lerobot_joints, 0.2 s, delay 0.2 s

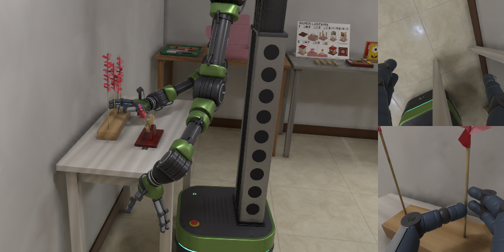R joints -35 -5 79 114 -32 -30, 519 126 814, 91 42 -1, 42 -91 3, 9, tips 0 23 121, 12 49 146, -12 49 146. L joints 70 18 53 46 -80 66, 325 621 613, 12 2 -99, 86 -51 9, 126, tips 0 75 145, 12 -74 147, -12 -74 147. Torso joints 584. Camera 199 1739 1381, 0 -93 -36, -100 -2 4
{"right_j1.pos": -35.3, "right_j2.pos": -4.8, "right_j3.pos": 78.8, "right_j4.pos": 114.1, "right_j5.pos": -32.5, "right_j6.pos": -29.7, "right_grip.pos": 7, "right_thumb_x.pos": 0.0, "right_thumb_y.pos": 23.1, "right_thumb_z.pos": 121.3, "right_index_x.pos": 11.5, "right_index_y.pos": 48.7, "right_index_z.pos": 146.2, "right_middle_x.pos": -11.5, "right_middle_y.pos": 49.2, "right_middle_z.pos": 146.2, "left_j1.pos": 70.0, "left_j2.pos": 17.5, "left_j3.pos": 52.8, "left_j4.pos": 46.0, "left_j5.pos": -80.3, "left_j6.pos": 65.8, "left_grip.pos": 100, "left_thumb_x.pos": 0.0, "left_thumb_y.pos": 75.2, "left_thumb_z.pos": 145.4, "left_index_x.pos": 11.5, "left_index_y.pos": -74.1, "left_index_z.pos": 146.5, "left_middle_x.pos": -11.5, "left_middle_y.pos": -74.1, "left_middle_z.pos": 146.5, "t1.pos": 583.9}

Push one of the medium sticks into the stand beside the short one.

{"right_j1.pos": -35.2, "right_j2.pos": -4.6, "right_j3.pos": 78.5, "right_j4.pos": 113.8, "right_j5.pos": -32.5, "right_j6.pos": -29.5, "right_grip.pos": 0, "right_thumb_x.pos": 0.0, "right_thumb_y.pos": 23.3, "right_thumb_z.pos": 121.1, "right_index_x.pos": 11.5, "right_index_y.pos": 33.7, "right_index_z.pos": 146.2, "right_middle_x.pos": -11.5, "right_middle_y.pos": 34.2, "right_middle_z.pos": 146.2, "left_j1.pos": 70.0, "left_j2.pos": 17.5, "left_j3.pos": 52.8, "left_j4.pos": 46.0, "left_j5.pos": -80.3, "left_j6.pos": 65.8, "left_grip.pos": 100, "left_thumb_x.pos": 0.0, "left_thumb_y.pos": 75.2, "left_thumb_z.pos": 145.4, "left_index_x.pos": 11.5, "left_index_y.pos": -74.1, "left_index_z.pos": 146.5, "left_middle_x.pos": -11.5, "left_middle_y.pos": -74.1, "left_middle_z.pos": 146.5, "t1.pos": 583.9}
